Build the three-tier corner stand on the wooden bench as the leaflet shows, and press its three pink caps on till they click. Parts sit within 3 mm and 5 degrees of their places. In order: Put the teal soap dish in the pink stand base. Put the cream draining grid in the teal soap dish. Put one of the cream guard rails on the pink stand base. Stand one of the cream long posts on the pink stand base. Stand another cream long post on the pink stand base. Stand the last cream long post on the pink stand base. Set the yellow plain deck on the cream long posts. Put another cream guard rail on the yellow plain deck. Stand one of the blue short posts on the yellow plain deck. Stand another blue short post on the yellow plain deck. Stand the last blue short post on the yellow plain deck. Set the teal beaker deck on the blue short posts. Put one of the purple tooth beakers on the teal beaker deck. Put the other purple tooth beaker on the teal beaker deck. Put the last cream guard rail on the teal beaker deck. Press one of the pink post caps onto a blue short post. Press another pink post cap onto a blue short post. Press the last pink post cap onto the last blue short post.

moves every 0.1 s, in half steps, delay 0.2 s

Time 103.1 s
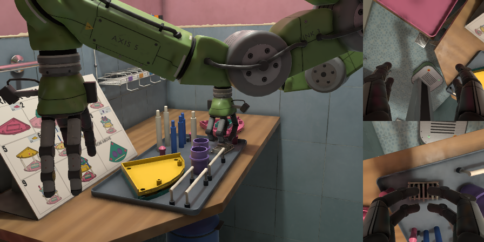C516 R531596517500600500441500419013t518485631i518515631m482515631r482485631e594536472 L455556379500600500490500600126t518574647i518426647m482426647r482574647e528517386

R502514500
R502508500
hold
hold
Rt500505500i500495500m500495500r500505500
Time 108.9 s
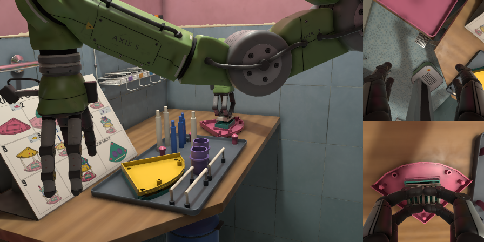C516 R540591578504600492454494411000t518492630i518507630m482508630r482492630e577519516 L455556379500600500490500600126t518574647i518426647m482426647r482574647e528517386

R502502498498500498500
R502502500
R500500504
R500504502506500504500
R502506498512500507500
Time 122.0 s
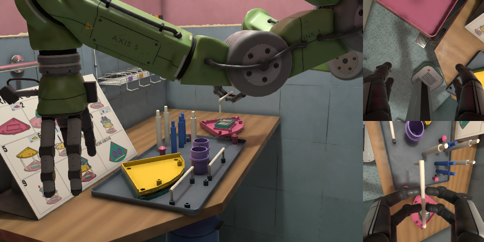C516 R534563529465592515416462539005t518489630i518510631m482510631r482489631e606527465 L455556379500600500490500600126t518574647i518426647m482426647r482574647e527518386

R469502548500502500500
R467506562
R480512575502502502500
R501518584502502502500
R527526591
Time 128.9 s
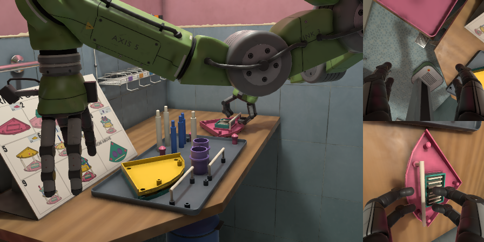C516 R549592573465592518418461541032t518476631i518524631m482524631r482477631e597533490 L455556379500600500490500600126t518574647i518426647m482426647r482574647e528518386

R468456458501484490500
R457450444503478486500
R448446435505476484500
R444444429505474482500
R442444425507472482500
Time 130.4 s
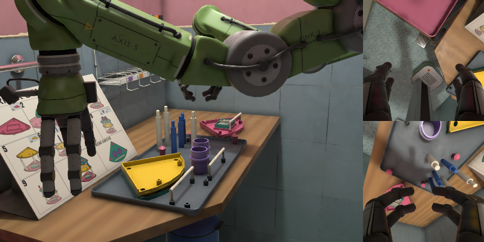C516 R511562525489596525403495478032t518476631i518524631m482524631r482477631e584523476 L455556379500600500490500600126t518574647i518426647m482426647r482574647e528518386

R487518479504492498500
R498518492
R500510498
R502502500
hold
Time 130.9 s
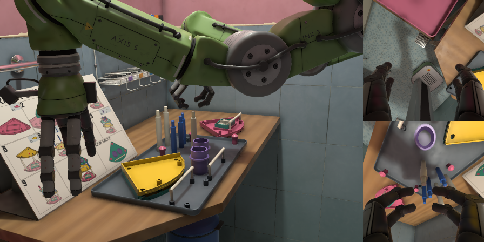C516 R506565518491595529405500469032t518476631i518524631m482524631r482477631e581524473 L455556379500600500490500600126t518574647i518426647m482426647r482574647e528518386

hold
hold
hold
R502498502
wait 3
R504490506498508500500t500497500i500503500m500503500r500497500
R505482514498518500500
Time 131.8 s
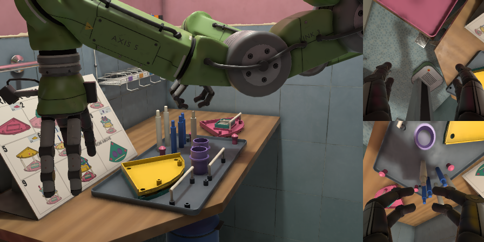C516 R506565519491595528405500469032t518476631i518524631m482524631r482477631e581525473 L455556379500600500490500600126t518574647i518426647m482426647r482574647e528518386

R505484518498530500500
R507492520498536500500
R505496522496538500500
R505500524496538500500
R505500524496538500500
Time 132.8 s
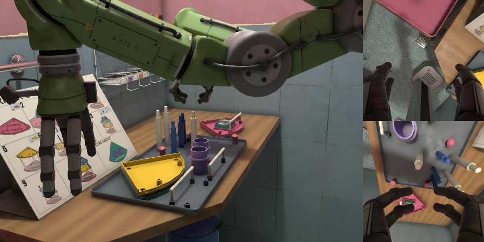C516 R508563528506597525402500522037t518473631i518527631m482527631r482474631e573517479 L455556379500600500490500600126t518574647i518426647m482426647r482574647e528518386

R507510522498538502500
R505508522498538502500
R507510522498538502500
R507510524498538502500
R505512522498538504500
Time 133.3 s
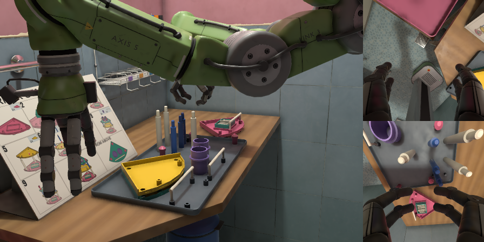C516 R509566533512597519416500554037t518473631i518527631m482527631r482474631e569513484 L455556379500600500490500600126t518574647i518426647m482426647r482574647e528518386

R505512522498538504500
R507514522498538504500
R507514522498538504500e489496523
R507520520498538502500e489498523
R507522520498538502500e491498523
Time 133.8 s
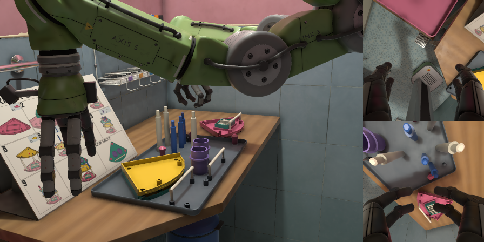C516 R510570539515598512439500579037t518473631i518527631m482527631r482474631e566510490 L455556379500600500490500600126t518574647i518426647m482426647r482574647e528518386

R507528520498538504500
R505532518500538504500
R505540516500538504500
R505546512500536504500
R504546506500526504500
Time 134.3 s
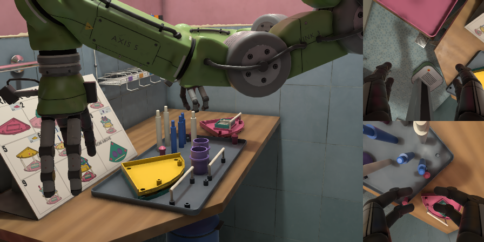C516 R511577544516599505470500595037t518473631i518527631m482527631r482474631e563510495 L455556379500600500490500600126t518574647i518426647m482426647r482574647e528518386

R504536502500516504500
R504520500500508502500
R502506500
hold
hold
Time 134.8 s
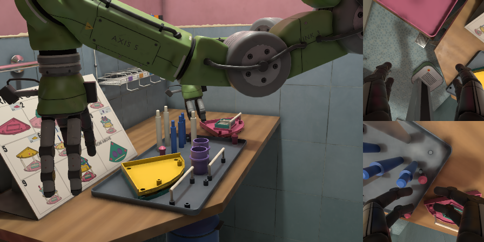C516 R512587546515599501491500600037t518473631i518527631m482527631r482474631e563512498 L455556379500600500490500600126t518574647i518426647m482426647r482574647e528518386

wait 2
R500504498
R500510496
R500518496
R502524498
R502526500
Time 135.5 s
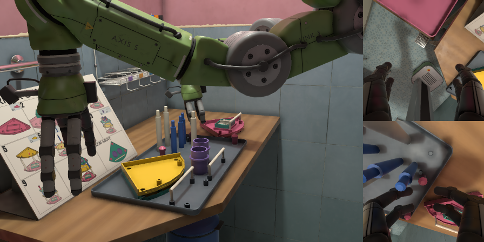C516 R511588545515599501491500600037t518473631i518527631m482527631r482474631e562512498 L455556379500600500490500600126t518574647i518426647m482426647r482574647e528518386

R504524500
R502518500
R502512500
R502506500
hold
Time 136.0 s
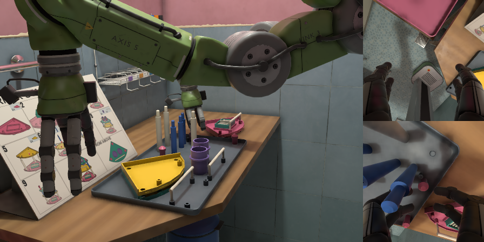C516 R511594545515599501491500600037t518473631i518527631m482527631r482474631e561515498 L455556379500600500490500600126t518574647i518426647m482426647r482574647e528518386

hold
hold
Rt500505500i500497500m500497500r500503500
Rt500507500i500492500m500491500r500509500
Ri500489500m500489500r500511500
Ri500495500m500494500r500506500
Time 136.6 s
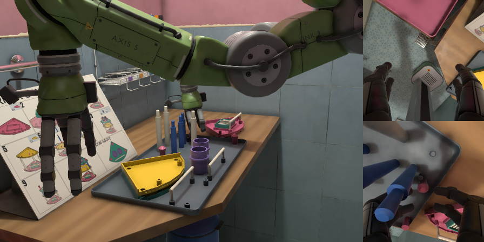C516 R511595545515599501491500600036t518474631i518526631m482526631r482474631e561515498 L455556379500600500490500600126t518574647i518426647m482426647r482574647e528518386

Ri500495500m500495499r500505499
Rt500501500i500497500
Rt500502500
Rt500504500r500501500
Rt500501499i500498499m500498499r500502499
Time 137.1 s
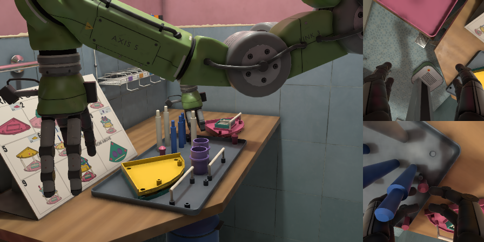C516 R511595545515599501491500600020t518481631i518517631m482516631r482484631e561515498 L455556379500600500490500600126t518574647i518426647m482426647r482574647e528518386

Rt500503499i500494498m500494498r500505498
R502498498t500500499i500499500m500499500r500501500
R502494498t500503499i500497499m500497499r500503499
R502490500t500501501i500503501m500503501r500497501e500504498
R502480500e502506498
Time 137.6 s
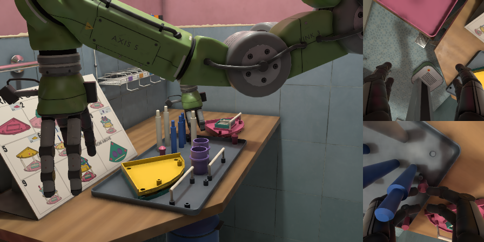C516 R511595545515599501491500600013t518484630i518513630m482513629r482487629e561515498 L455556379500600500490500600126t518574647i518426647m482426647r482574647e528518386

R502468500e502500496
R502464500r500499501e502492498
R502468498
R502480500
R502492500
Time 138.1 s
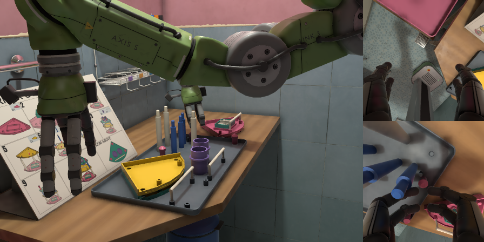C516 R511589545515599501491500600014t518485631i518515630m482515630r482485630e563515497 L455556379500600500490500600126t518574647i518426647m482426647r482574647e528518386

hold
hold
R502480498502498500500t500498500i500503500m500503500r500497500e498482498
R502462496502496500500t500492500i500508500m500508500r500492500e500476496
R501450486500484498500t500491500i500509500m500509500r500491500e501484488
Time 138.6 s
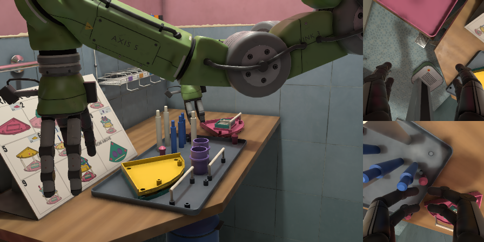C516 R511587545515599501491500600014t518485631i518515630m482515630r482485631e562514498 L455556379500600500490500600126t518574647i518426647m482426647r482574647e528518386

R503446474500472496500
R500446468502464494500
R500454464502462494500
R500460462502460494500
R500464462502460494500
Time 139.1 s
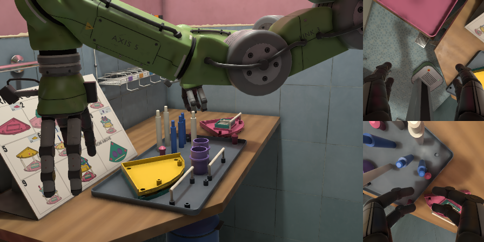C516 R511575541516599506473499596032t518476631i518524631m482524630r482476631e564510493 L455556379500600500490500600126t518574647i518426647m482426647r482574647e528517386

R500466462502462492500
R500468462502462494500
R500472462502462494500
R502476460502462494500
R502480460504462494500
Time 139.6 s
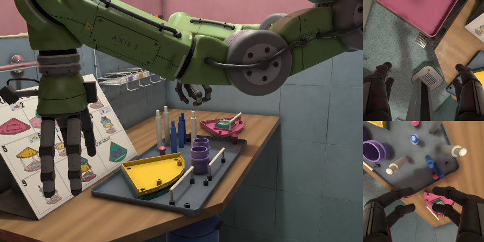C516 R510566532518597514442499581032t518476631i518524631m482524630r482476631e567510485 L455556379500600500490500600126t518574647i518426647m482426647r482574647e528517386

R502486460504462496500
R500496460504462496500
R500504462504464496500
R503514474502474498500
R503522488502486500500
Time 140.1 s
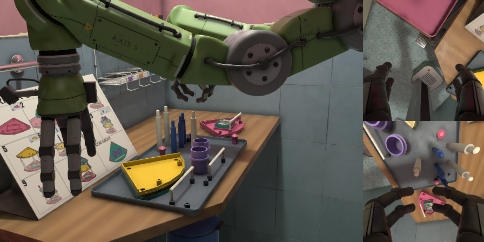C516 R510561523516596522419499559032t518476631i518524631m482524630r482476631e571512478 L455556379500600500490500600126t518574647i518426647m482426647r482574647e528517386

R502518496
hold
hold
hold
R504508498
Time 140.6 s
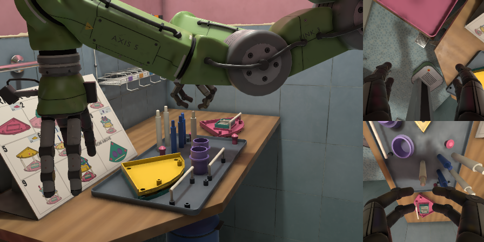C516 R510565518513595527411500545032t518476631i518524631m482524630r482476631e573516475 L455556379500600500490500600126t518574647i518426647m482426647r482574647e528517386

R502518498498500500500
R502530498
R502536500
R502538500
R502536500
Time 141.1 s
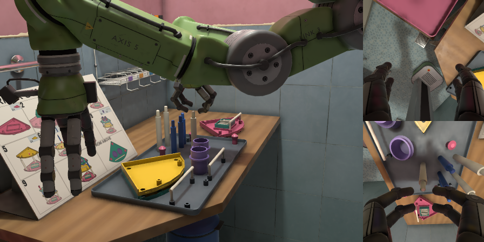C516 R510570518514596526411500546032t518476631i518524631m482524630r482476631e573517475 L455556379500600500490500600126t518574647i518426647m482426647r482574647e528517386

R502530500
R502522500
R502510500
hold
hold
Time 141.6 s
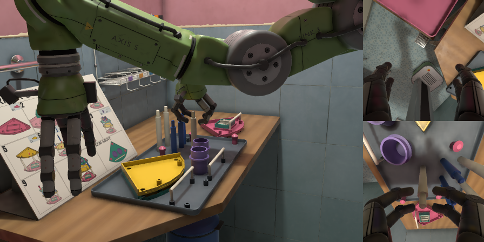C516 R510578518514596526411500546032t518476631i518524631m482524630r482476631e574520475 L455556379500600500490500600126t518574647i518426647m482426647r482574647e528517386

Rt500507500i500494500m500495500r500506500
Ri500489500m500489500r500511500
Ri500493500r500505500
Rt500503500i500495500m500495500r500506500
Ri500497500m500497500
Rt500502500
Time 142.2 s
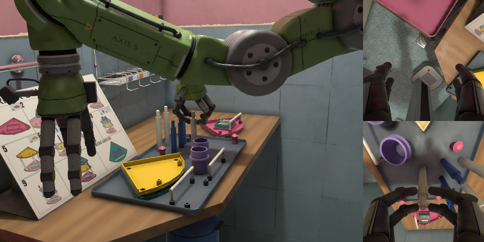C516 R509578518513596526411500545018t518482631i518516631m482515630r482483631e574521475 L455556379500600500490500600126t518574647i518426647m482426647r482574647e528517386

Rt500498499i500499499m500499500r500501499
Rt500500498i500496497m500497498r500504497
Rt500503497i500493496m500494497r500506496
Rt500505497i500493496m500493496r500507496
Ri500494498r500505498
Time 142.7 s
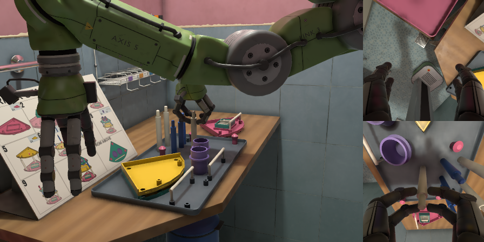C516 R510578518513596526411500545016t518482630i518514630m482513630r482487629e574521475 L455556379500600500490500600126t518574647i518426647m482426647r482574647e528517386

R502494500t500506498i500493497m500495498r500505499
R504484500i500492498m500497500e498500500
R504470500m500497500e498496500
R502462500t500505499i500493498m500499501r500501501
R502460500t500503499i500495498m500500501r500499501
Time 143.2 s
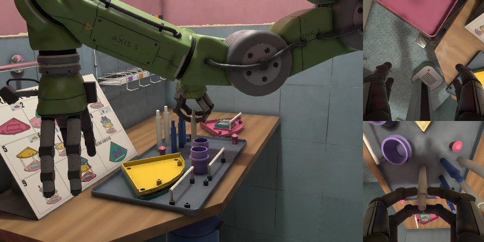C516 R510576518513596526411500545014t518484630i518513630m482507627r482493627e574521475 L455556379500600500490500600126t518574647i518426647m482426647r482574647e528517386

R502470500i500496498m500502501r500498501
R504484500t500502499m500502501r500498501
Ri500497498m500503501r500498501
Rt500501500i500497499r500498501
Rm500502501r500498501
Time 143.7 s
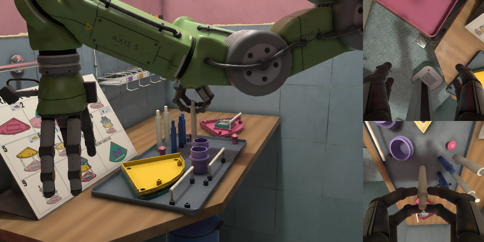C516 R510569518513596526411500545014t518483631i518514631m482508629r482491629e574518475 L455556379500600500490500600126t518574647i518426647m482426647r482574647e528517386

R502494506500498500500i500498499
R505486514500496500500m500501501
R507480528500492500500
R508480546500486500500r500499500
R512480565500480500500m500501500
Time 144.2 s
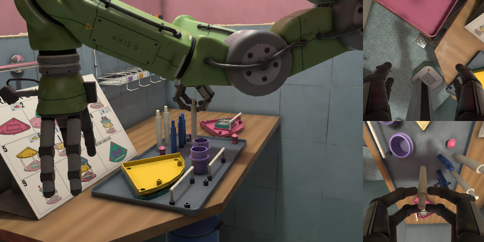C516 R510567520513596526410500544015t518483631i518514631m482510630r482490630e573517476 L455556379500600500490500600126t518574647i518426647m482426647r482574647e528517386

R514478581500474502500t500501499
R517478593502470502500
R517476599502468502500
R517478601500468500500
R517482601500468500500t500502499i500497499m500499500r500501500
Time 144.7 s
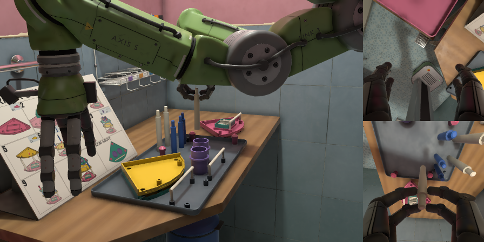C516 R513562539507596528403500524015t518483631i518514631m482511630r482489630e574518482 L455556379500600500490500600126t518574647i518426647m482426647r482574647e528517386

R519488601502468502500
R518492603502468502500t500503499
R518498603502468502500t500502499
R517508601502468502500
R517518593502470502500
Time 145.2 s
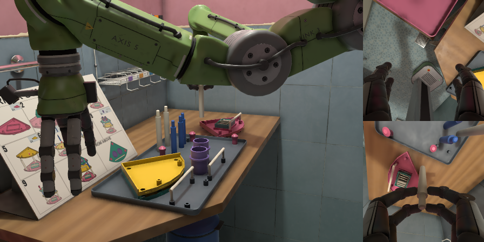C516 R516559566499596528400500495015t518483631i518514631m482510630r482490630e572516495 L455556379500600500490500600126t518574647i518426647m482426647r482574647e528517386

R515522585502472502500r500499500
R514524571502476502500m500501500
R511524557502480502500
R508526538502488502500i500498499
R503528516500494500500
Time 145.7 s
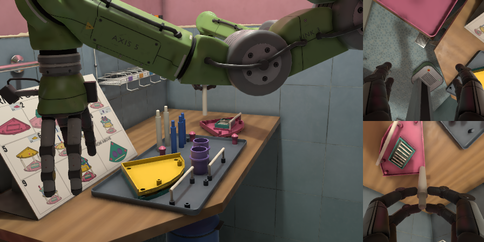C516 R520564588491596527404499471015t518483631i518514631m482511630r482489630e572514509 L455556379500600500490500600126t518574647i518426647m482426647r482574647e528517386

R502522502i500497499
R500508498m500499500
Rr500501500
R500498498502500502500i500497498
hold
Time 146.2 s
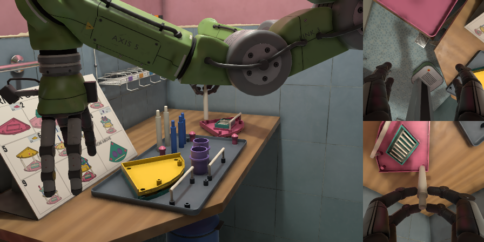C516 R520569592490596526406499467015t518483631i518514631m482511630r482489630e572513513 L455556379500600500490500600126t518574647i518426647m482426647r482574647e528517386

hold
R498500498i500498499m500501500r500499500
R496504496
R496506496
R500506498
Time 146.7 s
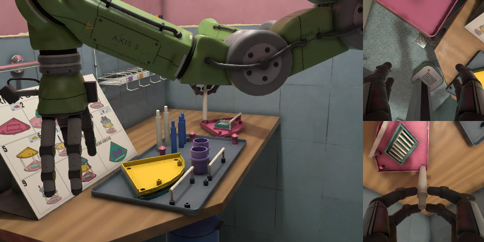C516 R520570592489596527406499467015t518483631i518514631m482510630r482490630e572514512 L455556379500600500490500600126t518574647i518426647m482426647r482574647e528517386

R502506500i500497499m500499500r500501500
R502510500
R502518498
R502524498
R502520498
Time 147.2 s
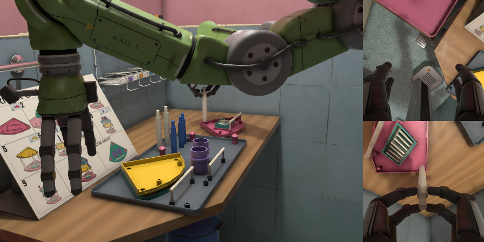C516 R519572592489596527406499467015t518483631i518514631m482510630r482489630e571514512 L455556379500600500490500600126t518574647i518426647m482426647r482574647e528517386

R502510498
R502502498m500501500r500499500
Rt500501500
hold
hold
Ri500499499
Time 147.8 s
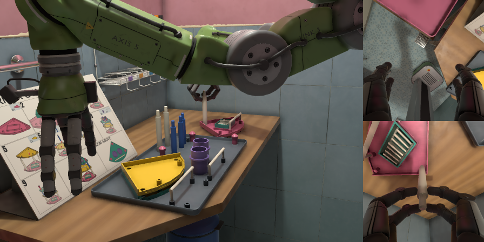C516 R519576592489596527406499467015t518483631i518514631m482511630r482489630e571516512 L455556379500600500490500600126t518574647i518426647m482426647r482574647e528517386

Rt500500499i500500501
Rt500499500i500501500m500501500r500499500
Rt500498500i500502500m500502500r500498500
Rt500497500i500503500m500503500r500497500
Rt500497500i500503500m500503500r500497500
Rt500493500i500508500m500511500r500490500
Rt500495500r500490500
Rt500497500i500506499
